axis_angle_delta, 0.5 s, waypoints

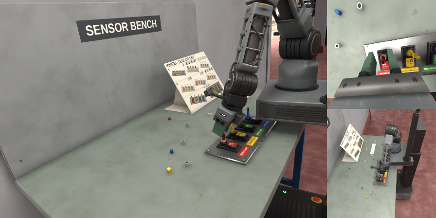R 268 341 79, 40 -6 -91, -14 -99 0, 31. Base. Camera 34 1015 435, 54 -77 -34, -84 -53 -13

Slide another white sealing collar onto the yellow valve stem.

position: 6.9 -4.0 2.8; rotation: -0.53 0.52 -0.67 0.1; gripper: 3.2
base: 0.0 0.0 0.0
